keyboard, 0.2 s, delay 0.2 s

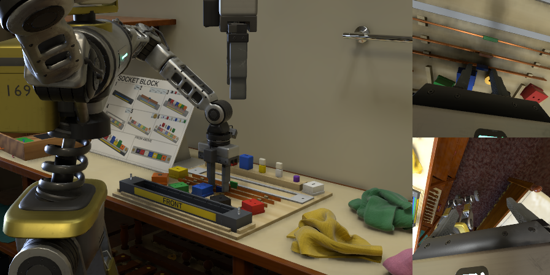R 41 132 835, 0 100 0, 0 0 -100, 110. L 33 545 1620, 0 100 0, 74 0 -68, 40. Base. Camera 1361, 0 24 97, 100 0 0

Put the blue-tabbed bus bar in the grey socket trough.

L> x20
